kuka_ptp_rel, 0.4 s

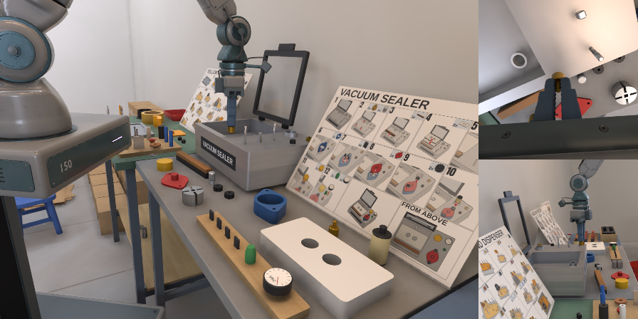R joints -33 29 -1 115 1 37 16, 444 243 162, 0 0 -100, 27 -96 0, 6. Torso joints 499. Camera 559 -583 337, -10 94 -32, 99 12 3

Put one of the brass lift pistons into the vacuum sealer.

PTP_REL {A1 -4.69, A2 6.96, A3 1.09, A4 -4.83, A5 -0.14, A6 -2.29, A7 4.30}
GRIP(0.0)
